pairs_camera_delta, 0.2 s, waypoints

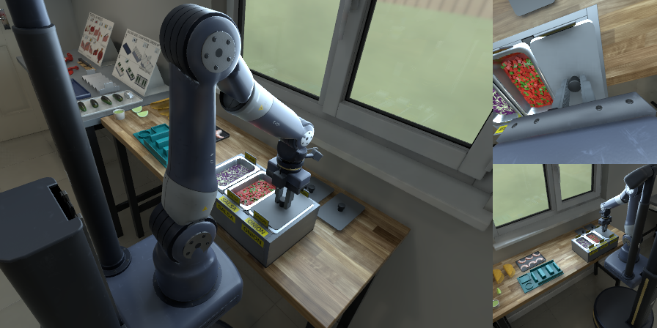R 103 105 833, -6 81 58, 69 45 -57, 22. Base. Camera 1565, 6 -81 -59

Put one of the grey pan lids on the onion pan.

position x=+0 y=+5 z=+3 grip=-22 | base forward=+0 left=+0 turn_left=+0.0
